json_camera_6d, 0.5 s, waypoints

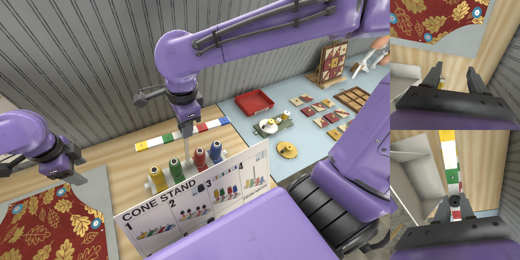R -29 -2 447, 0 59 81, -43 -73 53, 25. L -349 125 483, 0 59 81, -42 -73 54, 59. Base. Head -25 54. Camera 636, 0 -59 -81
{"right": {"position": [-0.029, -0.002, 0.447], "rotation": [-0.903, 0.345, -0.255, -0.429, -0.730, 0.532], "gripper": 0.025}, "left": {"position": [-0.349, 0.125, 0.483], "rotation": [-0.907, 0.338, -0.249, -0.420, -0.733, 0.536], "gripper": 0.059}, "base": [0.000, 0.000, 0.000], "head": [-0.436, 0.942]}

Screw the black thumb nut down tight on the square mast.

{"right": {"position": [-0.028, -0.003, 0.447], "rotation": [-0.905, 0.342, -0.252, -0.425, -0.731, 0.534], "gripper": 0.040}, "left": {"position": [-0.349, 0.125, 0.482], "rotation": [-0.905, 0.345, -0.248, -0.425, -0.731, 0.534], "gripper": 0.059}, "base": [0.000, 0.000, 0.000], "head": [-0.435, 0.941]}
